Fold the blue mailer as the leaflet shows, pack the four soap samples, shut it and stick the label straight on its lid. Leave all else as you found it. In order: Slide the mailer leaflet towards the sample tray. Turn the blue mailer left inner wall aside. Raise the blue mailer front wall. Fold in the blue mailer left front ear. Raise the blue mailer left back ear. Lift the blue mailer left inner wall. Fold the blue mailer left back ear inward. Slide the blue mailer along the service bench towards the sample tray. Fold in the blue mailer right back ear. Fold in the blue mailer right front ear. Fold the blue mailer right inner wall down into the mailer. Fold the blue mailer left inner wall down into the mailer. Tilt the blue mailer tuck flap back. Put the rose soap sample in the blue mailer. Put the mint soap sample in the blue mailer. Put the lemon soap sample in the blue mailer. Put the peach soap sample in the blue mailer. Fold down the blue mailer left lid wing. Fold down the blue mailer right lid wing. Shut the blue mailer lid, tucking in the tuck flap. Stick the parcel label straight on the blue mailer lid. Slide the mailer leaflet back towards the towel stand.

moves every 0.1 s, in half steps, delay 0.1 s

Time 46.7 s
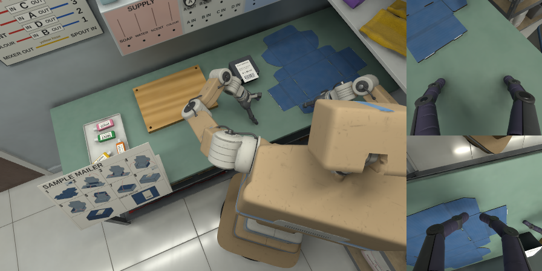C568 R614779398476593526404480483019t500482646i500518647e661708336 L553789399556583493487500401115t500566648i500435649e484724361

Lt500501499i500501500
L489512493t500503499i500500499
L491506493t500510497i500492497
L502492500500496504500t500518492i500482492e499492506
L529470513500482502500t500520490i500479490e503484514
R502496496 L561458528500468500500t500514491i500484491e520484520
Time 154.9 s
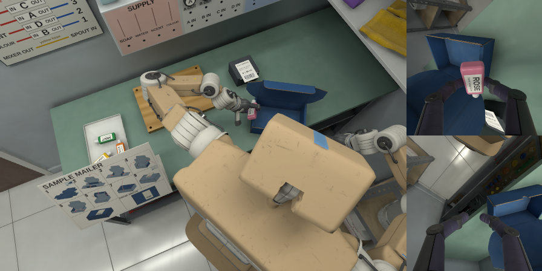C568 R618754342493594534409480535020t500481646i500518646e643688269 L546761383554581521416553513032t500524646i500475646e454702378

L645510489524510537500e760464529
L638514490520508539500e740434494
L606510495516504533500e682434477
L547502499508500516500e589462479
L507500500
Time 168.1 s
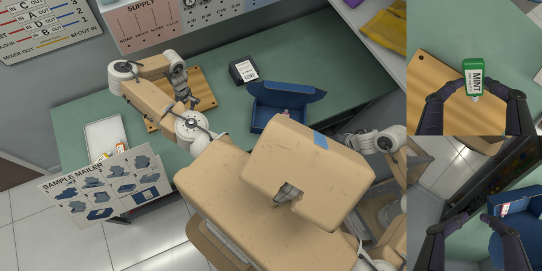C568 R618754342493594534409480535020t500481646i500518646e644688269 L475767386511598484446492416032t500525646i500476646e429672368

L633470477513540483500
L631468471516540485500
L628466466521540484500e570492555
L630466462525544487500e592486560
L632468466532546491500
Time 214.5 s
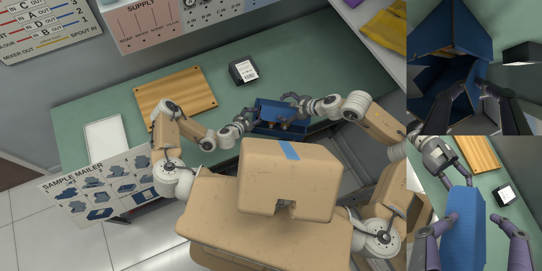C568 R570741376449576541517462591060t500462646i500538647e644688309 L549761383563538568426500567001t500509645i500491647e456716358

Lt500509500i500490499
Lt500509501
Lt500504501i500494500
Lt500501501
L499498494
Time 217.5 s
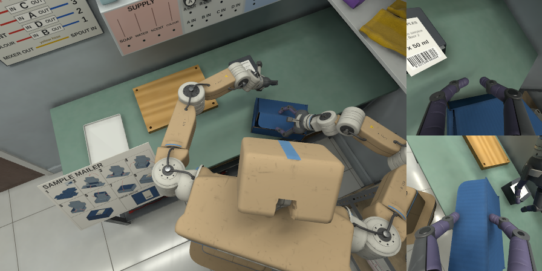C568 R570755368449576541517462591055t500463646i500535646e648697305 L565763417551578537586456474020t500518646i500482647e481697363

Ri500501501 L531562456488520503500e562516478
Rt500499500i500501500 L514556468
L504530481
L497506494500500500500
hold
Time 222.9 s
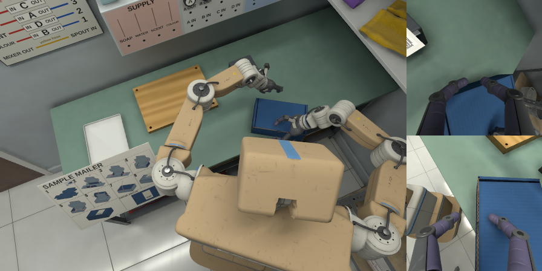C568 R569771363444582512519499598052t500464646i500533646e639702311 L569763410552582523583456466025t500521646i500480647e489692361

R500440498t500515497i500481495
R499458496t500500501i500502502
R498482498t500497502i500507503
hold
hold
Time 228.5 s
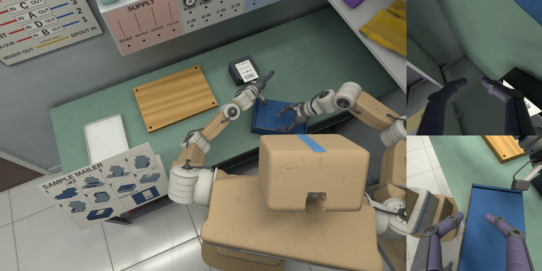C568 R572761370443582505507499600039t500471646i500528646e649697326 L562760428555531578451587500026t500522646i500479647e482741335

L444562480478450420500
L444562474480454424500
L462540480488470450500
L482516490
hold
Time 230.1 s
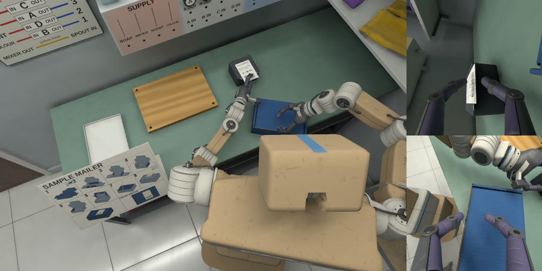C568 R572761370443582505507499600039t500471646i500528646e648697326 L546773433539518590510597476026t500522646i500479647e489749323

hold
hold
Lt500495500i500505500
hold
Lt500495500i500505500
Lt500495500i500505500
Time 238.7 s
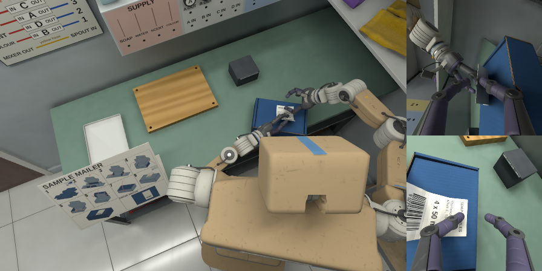C568 R586769398447579530517476595038t500473646i500528646e644700328 L579761373582510556507596472017t500518646i500485647e477758299

Rt500491503 L500496494
L498494490t500499501
L498490486
L498488480
Rt500491502 L498484474t500496499
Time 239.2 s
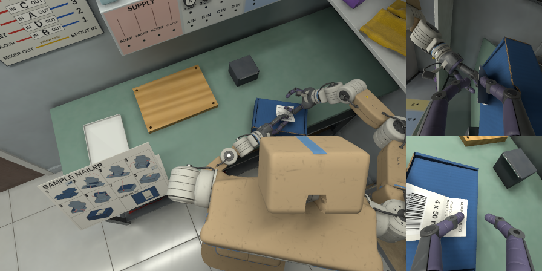C568 R586769398447579530517476595038t500473646i500528646e644700328 L578761372582510556507596472017t500519647i500485647e476759298

Rt500491502 L496482470t500493498
L496478464t500491497
Rt500494502 L494478460t500490496
Rt500495502 L488478458t500489496
L476480460t500493497
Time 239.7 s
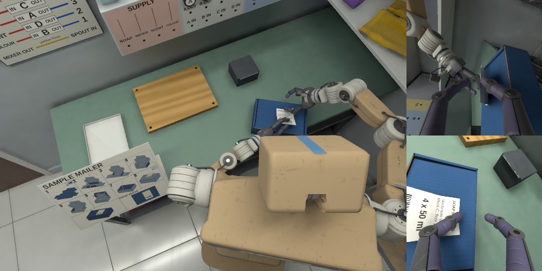C568 R586769398446579529517476596041t500470646i500528646e644700328 L578757365582510556507596472016t500517647i500485647e475759293

Rt500494502 L456476472t500497499
L434468486t500499500
L402456504t500501500e402476512
L380448521t500502501e378460531
Rt500494501 L408458522t500503501
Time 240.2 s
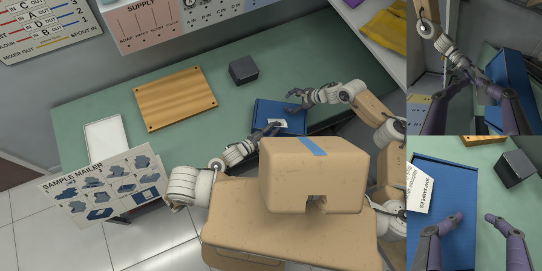C568 R586769398446579530517476595040t500471646i500528646e644700328 L563750360582510556507596472009t500511644i500485647e460757289

L460480510t500503501
Lt500503501
Rt500495502
L500498500t500502501
hold
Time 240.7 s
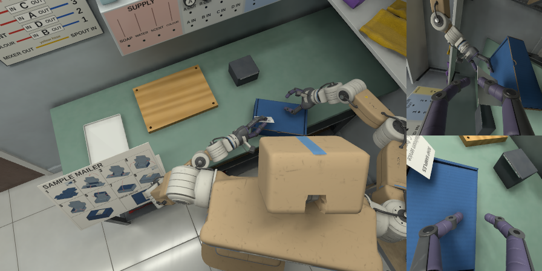C568 R585769398447579530517476596040t500471646i500528646e644699328 L552745362582510556507596472013t500515646i500485647e448752292

Rt500495502
hold
Rt500496502
hold
hold
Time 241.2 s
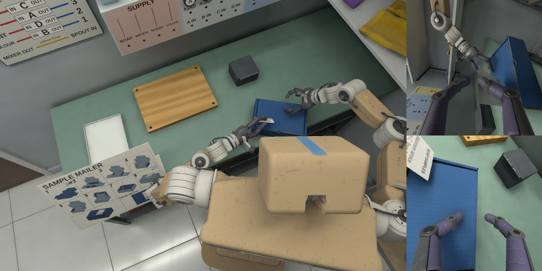C568 R585769398447579530517476596040t500471646i500528646e644699328 L551745362582510556507596472015t500516646i500485647e448752292

R500496498502500498500t500503501i500495500 Lt500499499i500505500
R500474498500500498500t500504500
R498454500t500506500 L500496498t500499500i500505500
R504444496t500506499i500495500 Lt500501500i500505500
R536458488502500500500t500502500i500499500 Li500505500
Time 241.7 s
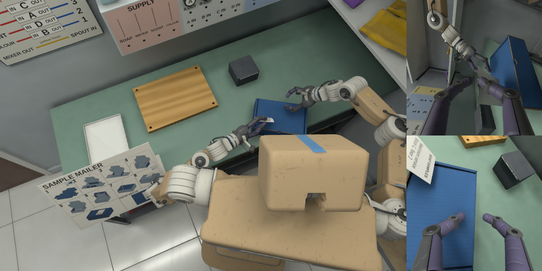C568 R585766398447580529517477596032t500475646i500524646e645697328 L551745363582510556507596472010t500515646i500489647e448752292

R570476482t500505498i500493498 L504498498i500505500
R590486480502502500500t500502500i500498500 L528506508500500504500t500497499i500503498
R584490480t500504499i500494499 L552516518500502506500t500493498i500507496
R556492486502500500500t500508497i500488496 L566522524502502508500t500489496i500513493
Rt500501500i500498500 L566522524502502508500t500489496i500514493
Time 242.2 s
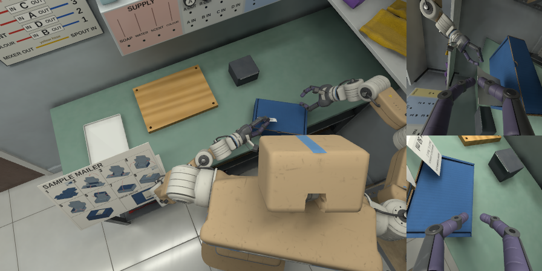C568 R601758395448580531518475595020t500481645i500518646e657694322 L557747365582512555505596472000t500513645i500496645e453754295

Rt500497502i500505502 L562520524502502510500t500490496i500513493
L562518524502502510500t500490496
Rt500497501 L562518522502502508500t500490496
L560518520502502508500i500513493
L538510514
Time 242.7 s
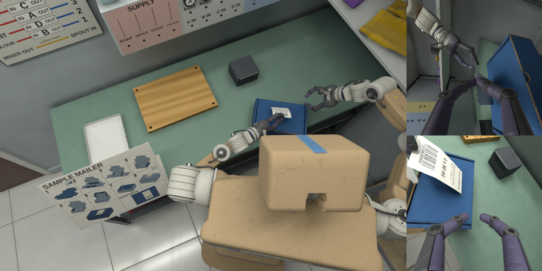C568 R604758394448579531518474595021t500481646i500518646e659694321 L574753371582516554498597474000t500510644i500498644e470757302

L514502504
hold
hold
hold
hold
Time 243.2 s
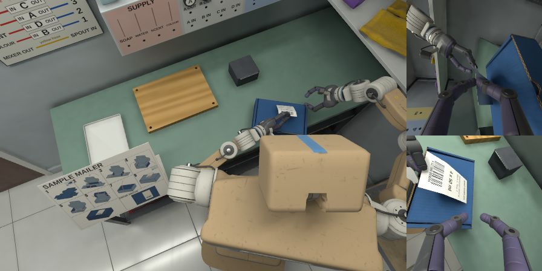C568 R604758394448579531518474595022t500480646i500519647e659694321 L579755373582518554495597475000t500510645i500498644e475757305

L500494500500504502500
L502490502500510502500
hold
hold
L498496498
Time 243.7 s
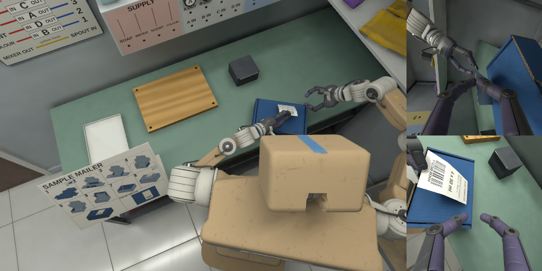C568 R604758394448579531518474595022t500480646i500519647e659694321 L580754374584519550493597475000t500510645i500498644e474756308

hold
R498498496
R496502490494500500500e492492506 L500502498
R494504484490500502500 L500508496
R494504480488500502500 L498508494
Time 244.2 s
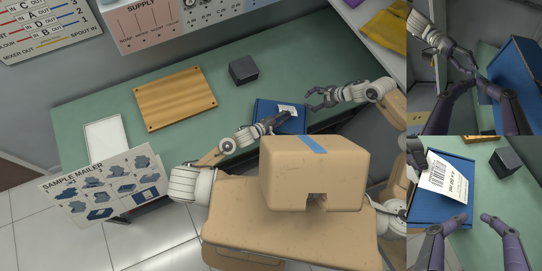C568 R604758394448579531518475595022t500480646i500519647e659694321 L580754374584519550493597475000t500510645i500498644e474756308

R494506480488500502500 L498508496498500502500
R494506480488500502500 L498504496494500502500
R492508480488500502500 L498502496488500502500
R492506478486500502500 L498502494480500504500
R492506478486500502500 L498506492476500504500
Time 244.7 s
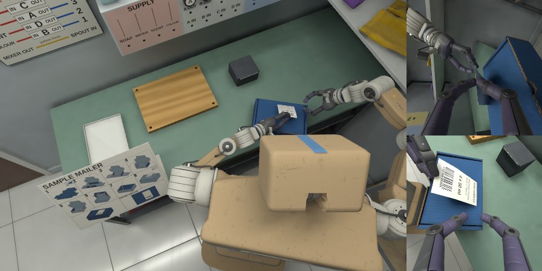C568 R603761389446581522518486597022t500480646i500519647e657693322 L580756373584522549492595471000t500510645i500498644e474756308

R492506480488500502500 L498510494474500504500
R490508482488500502500 L498514494472500506500
R482508490 L498516496472500506500
R468508498 L498516498476500504500
R454510504 L498518498480500504500
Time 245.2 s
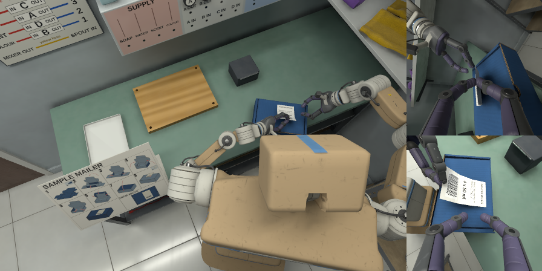C568 R600763385444582513519497598022t500480646i500519647e654694324 L579760372583536543488586449000t500510645i500498644e476755312

R446510506 L498516498484502504500
R450510506 L498516498488502502500
R460508504 L498512498
R478504502 L498506498498500500500
R490500498
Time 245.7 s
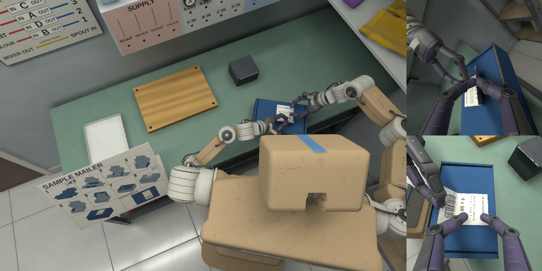C568 R589767387444582513519497598022t500480646i500519647e647697327 L579765372582543537486578439000t500510645i500498644e477754315

hold
hold
R500506498
R500516500
R500518500
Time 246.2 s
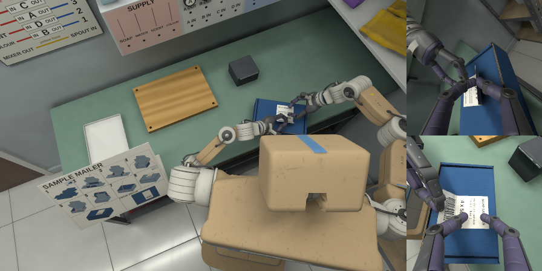C568 R587767387444582513519497598022t500480646i500519647e646697328 L579765372582544537486578439000t500510645i500498644e477754315

R500514498
R498512496
R498512496
R498512496
R498514496
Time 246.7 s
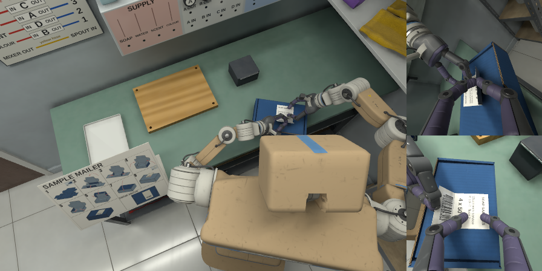C568 R588771387444582513518497598022t500480646i500519646e645699328 L579766372582544537486578439000t500510645i500499644e477753315

Lt500489495i500512494
hold
Rt500502500i500497500
Rt500505499i500492498
Rt500508498i500487496 Lt500494497i500507497
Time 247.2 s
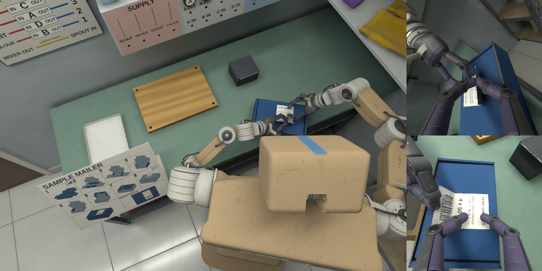C568 R588771387444581513518497598022t500480646i500519646e644699328 L579765372582544537486578439000t500510645i500499644e477753315

R500516496 Lt500498499i500502499
Rt500498501i500506502 L500498500t500501500i500498500
Rt500496502 L500496500t500503500i500496500
Lt500504500i500496500
Rt500497503i500506502
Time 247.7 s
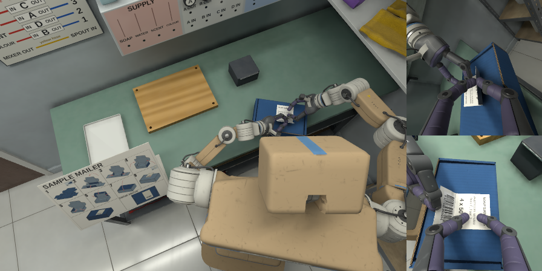C568 R587771387443581512518498598014t500482644i500513645e644699328 L579765371582544537486578439000t500511645i500497644e477753315

R500516498t500497503i500506502
R500516498i500507502
Lt500501500
R498498498500500500500t500496502i500506502
Ri500506502
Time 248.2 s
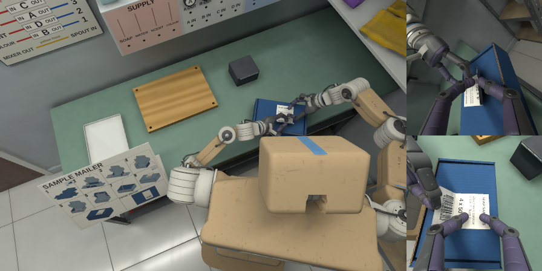C568 R588771387443581512518498598019t500481646i500518646e644699328 L579765371582544537486578439003t500514645i500495644e477753315

hold
R500500496t500499500 Lt500502501
Ri500503501
R500504496 L498498498496500500500
R500514496502502498500t500500499i500502501 L500498498482500504500t500501501
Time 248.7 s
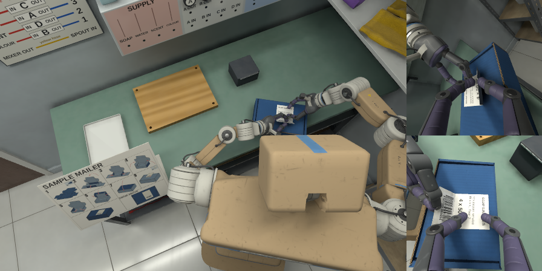C568 R588770387443581512518498598025t500479647i500521647e644699328 L579765372582544537486578439003t500514644i500495644e477753315

R500520494502502496500 L500496498468500506500
R500522494t500501500i500502501 L502496500462500508500
L502496498462502508500
Ri500501501 L500494496466502506500
Rt500502501 L500492494472500506500t500499499
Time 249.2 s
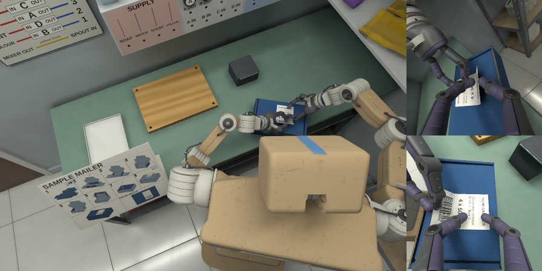C568 R587771387443581514519496598025t500479646i500521647e645700327 L579765371580555525483559421005t500516646i500494644e482749324

Ri500500501 L498494492480500506500t500497500i500494502
Rt500502501 L498494492488500504500t500498500i500493502
Rt500502501 L498494494t500500501i500493502
Ri500499501
hold
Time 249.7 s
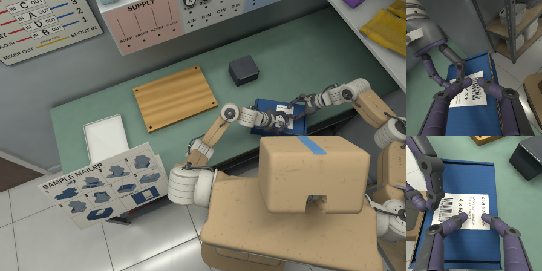C568 R587771387443581514519497598025t500480646i500521647e645700328 L579764369578561516481546413009t500513646i500489646e486745329

Rt500502500i500498500
R500516496 L496494500t500508500i500491500
R500496496500500498500t500503500i500497500 L490480498t500509500i500490500e486488516
R490480498 L480462492496500496500e470480528
R460480508i500497500 L464444484488502490500e450474534
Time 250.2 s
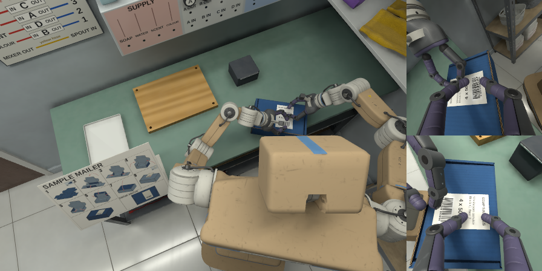C568 R588770387444582513519497598023t500480646i500521647e645699328 L578763369578561516481546413023t500520646i500481646e485744331

R442492510502500498500t500499500i500499500 L454440476480502484500e438474528
R458514506i500501500 L462456470470500478500e436484512
R484526500 L480474466462500472500e444500494
R500520498 L494488466460500468500e462518474
R504510496t500499500i500501500 L496494468462498468500
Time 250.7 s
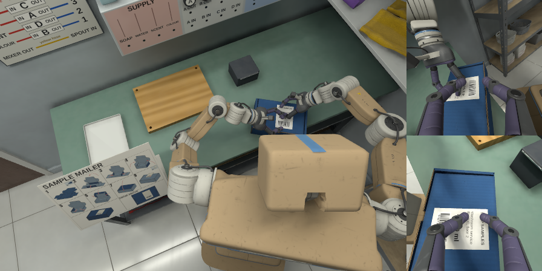C568 R579771389444582513519497598020t500482646i500518647e638699330 L570752363586551504488529405030t500523646i500477646e471740335

R504494496t500498500 L490496466460496468500
R500484482 L484492464460494468500
R490484440 L476488460462492470500
R486494408 L466486454462492472500
R490512430 L452486446462490474500
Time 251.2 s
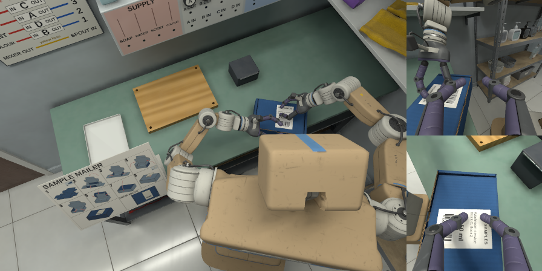C568 R578769385445582513519497598022t500480646i500519647e643700328 L567749355597525495496497400030t500523646i500477646e464749321

R496524474t500501500 L442486444464486478500
R498522496 L432492442468484482500
R500512498 L432498442474484486500
R500496498t500500501 L434508442480484492500
R512482498e508480502 L436516440486486498500
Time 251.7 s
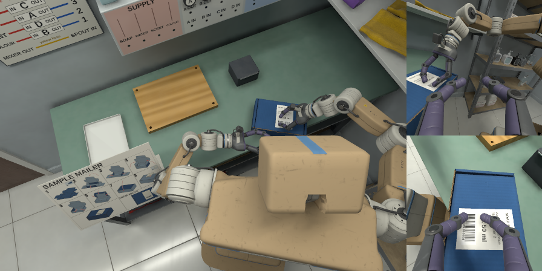C568 R577771376444582514519496598022t500481645i500519646e649705324 L552747341600507503505468405030t500523646i500477646e451753296

R550482490 L440526436490486502500
R580492482 L446534434494484506500
R562512484 L454542436498484508500
R526524494 L458548438500486512500
R502520500 L462552440500486512500
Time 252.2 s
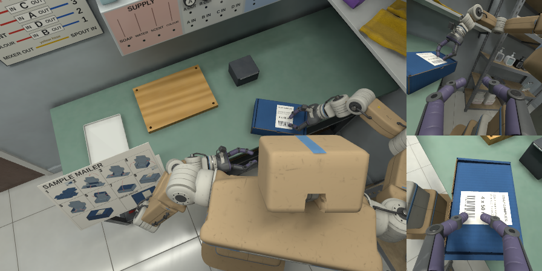C568 R588770374444582514519496598022t500480646i500519647e657703320 L537754325598511516519460410030t500523646i500477646e440745267

R500512500 L466550446500488512500e504458416
R500496498 L480530466502492508500e506474450
R500476500 Le502490482
R496446504 L500500498500500502500
R498422504 L500498498
